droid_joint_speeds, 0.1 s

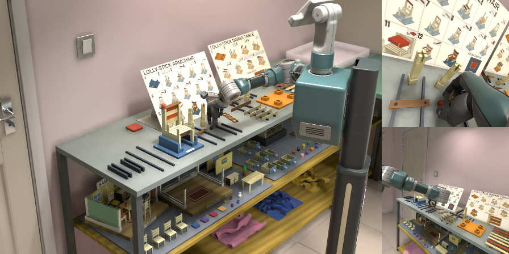R joints 60 57 -75 116 33 -94 109, 524 -239 27, 9 7 -99, 65 -76 1, 13, tips 15 27 124, 15 67 126, 6 44 74, -9 40 66, -21 39 60. Torso joints 658. Base. Camera -211 1771 1037, 34 -83 -43, -92 -38 1

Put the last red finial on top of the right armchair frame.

[-0.05, 0.01, -0.01, -0.01, -0.05, 0.05, 0.02, 0.86, 0.000, 0.000, 0.000, 0.000, 0.000, 0.000, 0.000, 0.000, 0.000, 0.000, 0.000, 0.000, 0.000, 0.000, 0.000, 0.000, 0.000, 0.000, 0.00]
